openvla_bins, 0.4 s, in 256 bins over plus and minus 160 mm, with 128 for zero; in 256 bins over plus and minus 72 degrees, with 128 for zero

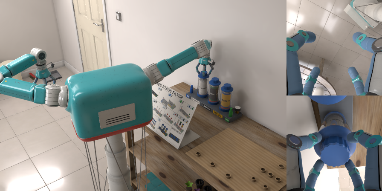R 430 -161 2221, 4 85 53, -96 -11 26, 58, tips 0 -36 123, 36 0 123, 0 36 123, -35 0 123. L -585 -50 1897, 4 85 52, 95 -19 23, 80, tips 0 46 123, 47 0 123, 0 -47 123, -46 0 123. Base. Camera 1259, -5 -85 -52

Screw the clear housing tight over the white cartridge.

128 128 128 125 69 91 106 128 131 128 125 128 128 128 124 128 131 128 128 128 128 128 128 128 128 161 128 128 128 128 128 128 128 128 128 128 128 128 128 128 128
